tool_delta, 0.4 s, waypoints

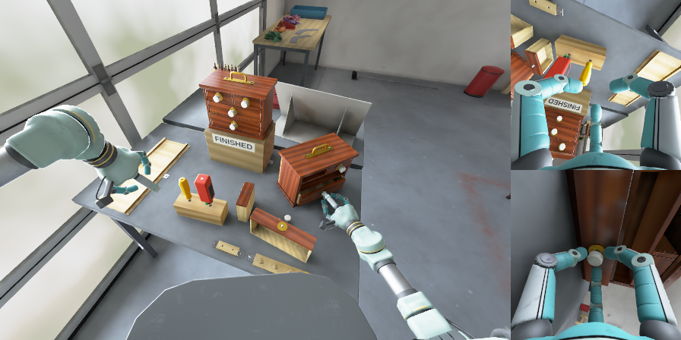R 287 677 477, -27 24 93, 37 -87 34, 30, tips 0 -24 146, 20 11 146, -20 12 146. L -301 443 361, 12 95 29, -85 25 -46, 43, tips 0 30 132, 26 -14 132, -25 -15 132. Base. Head -4 47. Camera 1509, 0 73 68, 100 0 0

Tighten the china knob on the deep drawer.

R499499500500500500501t500500500i500500500m500500500 L500500500500500500499t500500500i500500500m500500500 B500500500 E500500
